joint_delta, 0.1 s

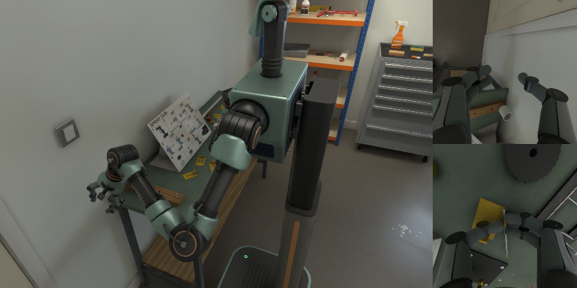R joints 23 41 42 37 -73 116, 448 -623 10, 2 -4 -100, -83 -56 0, 1, tips 0 -11 128, 12 8 130, -12 7 130. L joints 7 40 122 27 -97 -152, 512 390 264, 48 17 -86, 85 15 50, 45, tips 0 32 145, 12 -31 146, -12 -31 146. Torso joints 792. Base. Camera -152 860 979, 35 -75 -57, -91 -41 -3

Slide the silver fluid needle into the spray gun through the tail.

R484513540513477516499t500504499i500497499m500497499 L500500500500499500501t500500500i500500500m500500500 B500500500
